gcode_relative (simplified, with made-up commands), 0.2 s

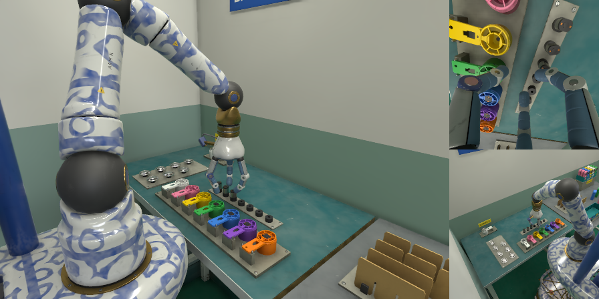R 412 59 70, -1 0 -100, 96 -26 -1, 43, tips 0 -35 150, 23 13 146, -23 13 146. Base. Camera -41 -468 416, 61 73 -32, 77 -64 -1

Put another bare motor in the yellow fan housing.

G91 G1 X21.1 Y11.6 Z-4.3 A-0.1 B0.4 C-13.3 S37.6
M100 (thumb) 0.0 2.6 -1.6
